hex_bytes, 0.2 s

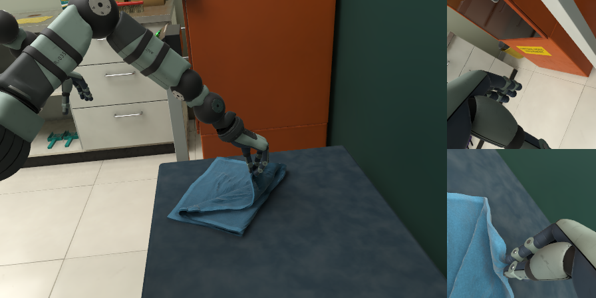R 43 493 808, 1 100 1, 99 -1 11, 0, tips 11 31 106, 19 41 105, 3 42 107, -10 38 102. L -415 354 956, 0 100 0, -32 0 -95, 81, tips 13 10 103, 18 -89 104, 3 -89 105, -11 -90 102. Camera 581, -3 48 88, 100 7 0

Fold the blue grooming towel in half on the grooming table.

99D6DB78C800800800FFF80D88A7CE7F27BA7DC8077CF7ED800800800800800800800800800000800800800800800800800800800800800800
